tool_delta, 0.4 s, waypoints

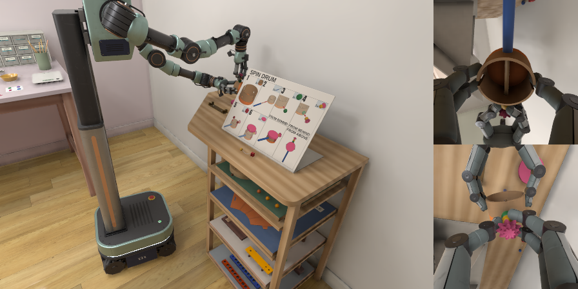R 141 430 1440, 5 99 12, 59 -13 80, 5, tips 0 -11 144, 12 11 145, -12 11 145. L 133 497 1456, 81 -1 -59, 59 -13 80, 65, tips 0 43 146, 12 -39 147, -12 -40 146. Base. Camera 1544, 2 52 86, 100 -3 0

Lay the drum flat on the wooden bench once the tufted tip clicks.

R500501496501500500495t500517492i500487495m500487495 L501500500500500500485t500479497i500513498m500515497 B500500500
